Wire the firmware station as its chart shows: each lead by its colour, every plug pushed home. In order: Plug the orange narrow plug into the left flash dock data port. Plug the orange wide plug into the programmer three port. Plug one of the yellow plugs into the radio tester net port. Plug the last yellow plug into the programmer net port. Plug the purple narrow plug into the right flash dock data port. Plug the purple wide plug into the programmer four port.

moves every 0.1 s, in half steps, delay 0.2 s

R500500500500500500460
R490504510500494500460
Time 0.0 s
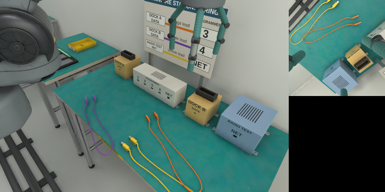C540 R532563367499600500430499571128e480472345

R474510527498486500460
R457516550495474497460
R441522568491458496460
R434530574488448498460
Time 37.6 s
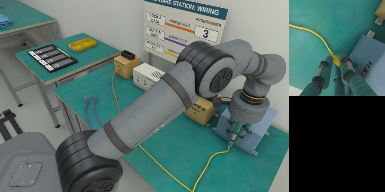C540 R578640354500600500460500592018e528549327

R486500487
R473498474e485476472
R468494467
R470496469
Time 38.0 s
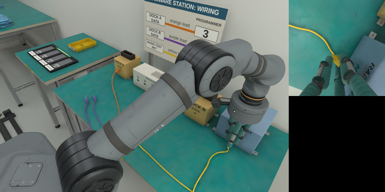C540 R576640352500600499460501592018e528548326

R481498484
R493500496499500504500
hold
hold
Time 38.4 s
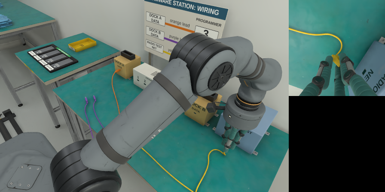C540 R571639347500600500460500592018e524543321

hold
R500500500500500498500
hold
hold
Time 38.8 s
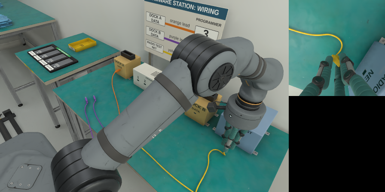C540 R571639347499600499460500592018e525543321

hold
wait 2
R507506477490500508500
R513514456481500514500
R513526458478500516500
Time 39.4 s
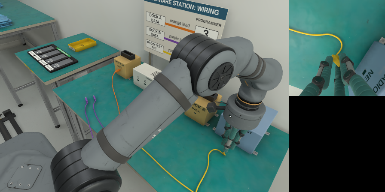C540 R572639347499600499460501592018e524543321

R508530471481500512500
R505526487489500506500
R504522499
R504520501
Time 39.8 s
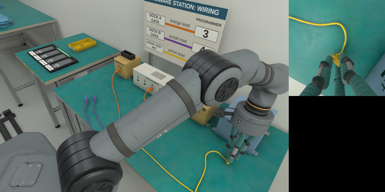C540 R574644340489598486459508591018e531552325

R506518501498500500500
R504516501
R502512498500500500511
hold
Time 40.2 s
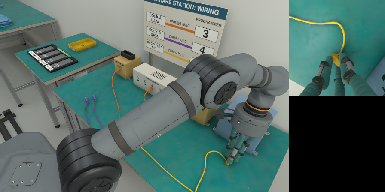C540 R575647341488598484459510591018e533557327

hold
hold
R502496502
R500486502
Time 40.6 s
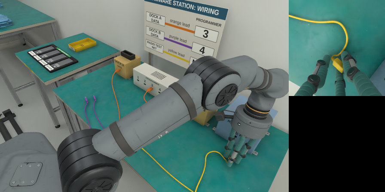C540 R575648340488598485460509591029e533557327

R500472500
R500458498500500498500
R503450495503500496500
R505450485505500497500
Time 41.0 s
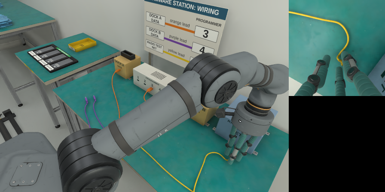C540 R575644340489598485459509591029e532555327

R507454477504500499500
R509464477502500498500
R508476479502500498500
R503488486
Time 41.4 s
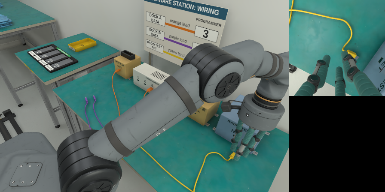C540 R576633337491599488459507591029e530548323

hold
hold
hold
R499518514503514507500
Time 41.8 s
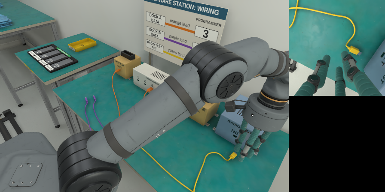C540 R577631335492599489460507591029e530546320

R498536528505528513500
R499550533505532517500
R498550528503530515500
R496546518502520509500
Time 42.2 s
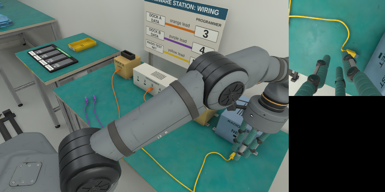C540 R577636338484598493472502596029e533552322

R496538509
R499528504
R500518502
hold
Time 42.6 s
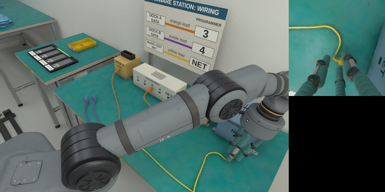C540 R576646342477597496483500599029e538565325

hold
hold
hold
hold
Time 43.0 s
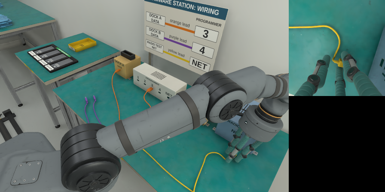C540 R576646342478597496483500599029e538564325

R500502500500500500471
hold
hold
hold
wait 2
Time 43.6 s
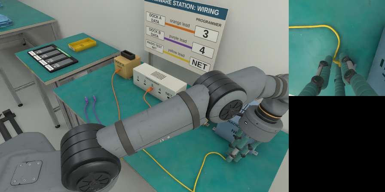C540 R576647342478597496483500599019e538565325

hold
hold
R500494500
R498488498
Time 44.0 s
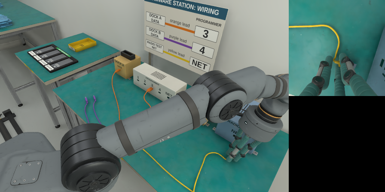C540 R576647342478597496483500599018e538565325

R491478494
R480470488
R478472489
R487486493
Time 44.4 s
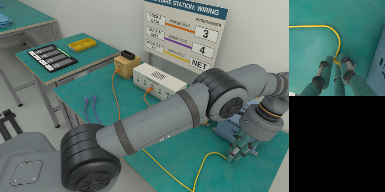C540 R575644341478597496483500599018e537562324

hold
R500502500
hold
R498498500500498498500
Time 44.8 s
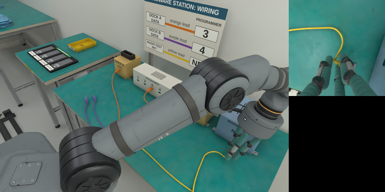C540 R572641340478597496483500599018e535556322

R494492507507496487500e476456479
R487486516513494476500
R481486514516494473500
R481494514516494473500
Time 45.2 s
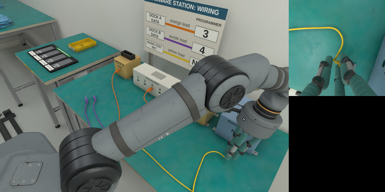C540 R572640341481598497481499598018e533552321

R489502516516494473500
R496506518514494472500
R508502520511496478500
R518502522507498487500
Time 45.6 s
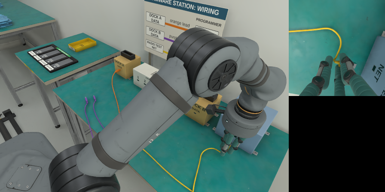C540 R568639344502600508476493597018e521537314

R516502513503498495500
R507502506
R502498500
hold
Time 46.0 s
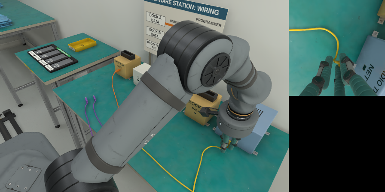C540 R570640347513598513473491596018e518535313

hold
R505504503
R511508506502502498500
R516508511
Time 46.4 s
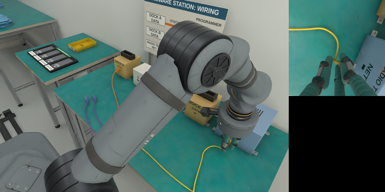C540 R571640348514598513473491596018e518535313

R516504513
R514500513
R512498511
R511500508
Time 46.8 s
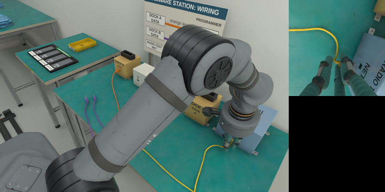C540 R573641350514598514474490596018e520537314

R509500508
R508500510
R510500510
R514500513
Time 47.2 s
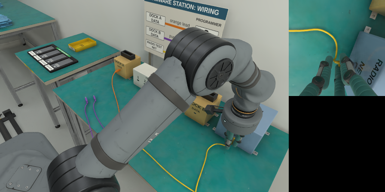C540 R576641352514598514474490596018e521539316

R515500515
R517500518
R524500523
R525500526
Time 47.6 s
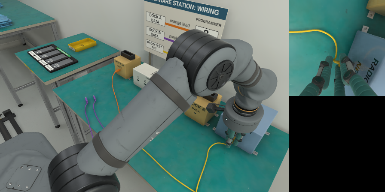C540 R577641353513598514474490596018e523540318

R522500523
R520500520
hold
R516500513
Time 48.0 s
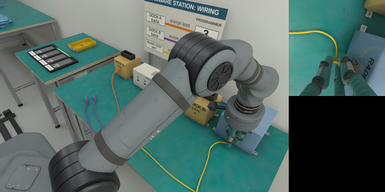C540 R578641354512599512475491596018e524542320

R505500505
R500500500
R496500497
hold
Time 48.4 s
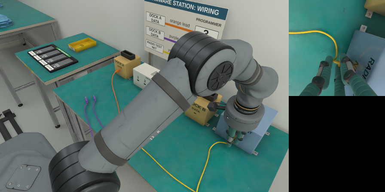C540 R578641354513598513474490596018e523541319

R496500497
hold
hold
R496500497500500500510
hold
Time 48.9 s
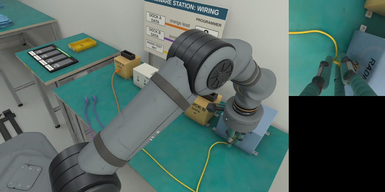C540 R578641354515598514474490596018e522540318

hold
hold
R500498500
R496488497
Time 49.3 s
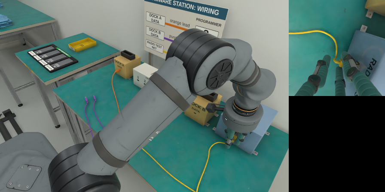C540 R577641354515598514474490596028e522540317

R495478495
R492466490
R484460491500500502495
R455462499
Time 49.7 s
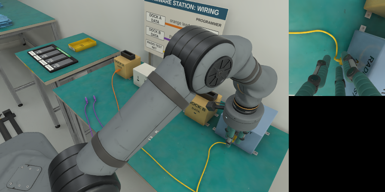C540 R577638353515598514474490596028e521538317

R425470509498494500500
R399480516493472496500
R386490520487450495500
R389496522483436494500
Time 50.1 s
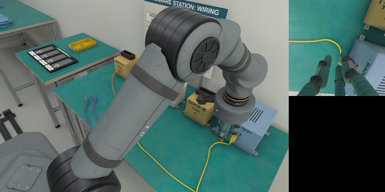C540 R565630353515598514470491595023e513530314

R400498522480432496500
R406500520478428498500
R412502519478428498500
R414502519480428498500
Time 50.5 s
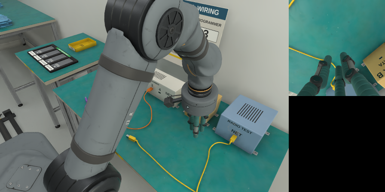C540 R542629357514599509430504571023e500522316

R416502520482428500500
R414504519481428502500e468498518
R414504519481428502500
R411504519481430502500
